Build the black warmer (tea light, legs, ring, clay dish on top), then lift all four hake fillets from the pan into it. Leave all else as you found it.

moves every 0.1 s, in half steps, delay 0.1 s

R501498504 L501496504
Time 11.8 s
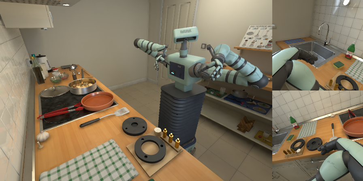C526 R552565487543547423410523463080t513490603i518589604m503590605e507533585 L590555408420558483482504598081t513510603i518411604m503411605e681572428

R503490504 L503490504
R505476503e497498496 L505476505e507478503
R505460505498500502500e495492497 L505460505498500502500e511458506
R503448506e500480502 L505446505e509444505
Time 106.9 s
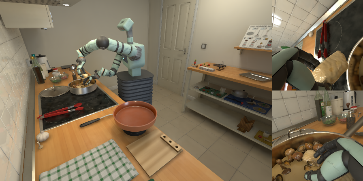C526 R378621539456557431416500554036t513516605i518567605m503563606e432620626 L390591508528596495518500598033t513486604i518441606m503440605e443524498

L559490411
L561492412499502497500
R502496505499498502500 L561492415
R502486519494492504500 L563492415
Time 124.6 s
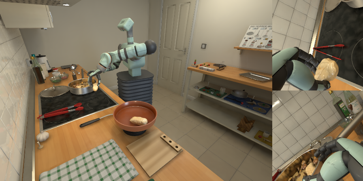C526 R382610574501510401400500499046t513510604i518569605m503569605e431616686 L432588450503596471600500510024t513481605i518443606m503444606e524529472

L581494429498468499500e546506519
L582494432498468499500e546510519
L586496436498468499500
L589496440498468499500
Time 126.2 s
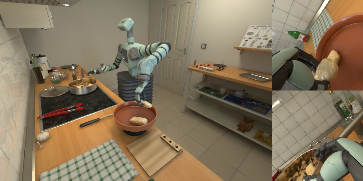C526 R382610574501510401400499499046t513510604i518569605m503569605e431616686 L511595403525596485553500585024t513480605i518443606m503444606e551531488

L504558502e488508485
L501548503498500499500
L498536504
L500528504
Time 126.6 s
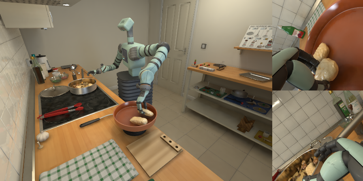C526 R382610574501510401400500499046t513510604i518569605m503569605e431616685 L512608403526595485552500585024t513480605i518443606m503444606e549533485

L500514504
hold
hold
hold
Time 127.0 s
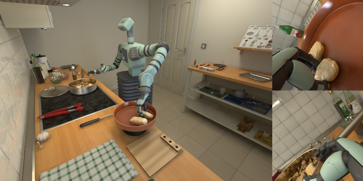C526 R382610574501510401400500499046t513510604i518569605m503569605e431616685 L511612403526595485552500585024t513480605i518443606m503444606e547533484

hold
hold
L500494504
hold
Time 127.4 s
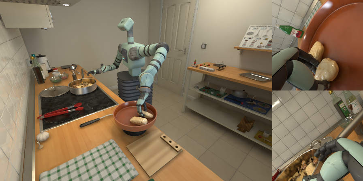C526 R382610574501510401400500499046t513510604i518569605m503569605e431616685 L511611403526595485552500585024t513480605i518443606m503444606e547533484

hold
hold
Lt500493499i500504499m500502499
Lt500499499i500498499m500497499
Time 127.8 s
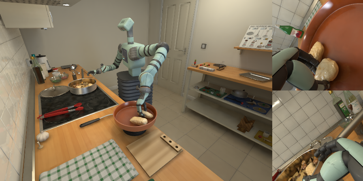C526 R382610574501510401400500499046t513510604i518569605m503569605e431616685 L511611403526595485552500585024t513480605i518443606m503444606e547533484

Lt500506500i500492500m500491500
Lt500507500i500491500m500490500
Lt500506500i500492500m500492500
Li500496499
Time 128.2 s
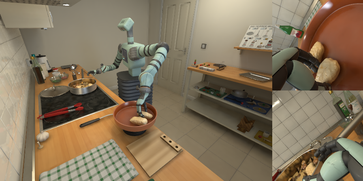C526 R382610574501510401400500499046t513510604i518569605m503569605e431616685 L511611403526595485552500585039t512486605i518435606m503435606e547533484

Lm500499500
hold
L501482503
L501456503i500501501
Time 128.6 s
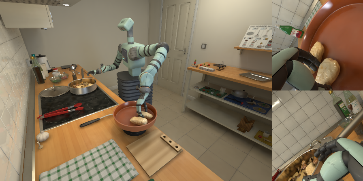C526 R382610574501510401400500499046t513510604i518569605m503569605e431616685 L511611403526595485552500585044t512489605i518432605m503433606e547533484

L493430505500502500500
L480410512500506500500
L458420526500514500500t500499500
L431452539500524500500
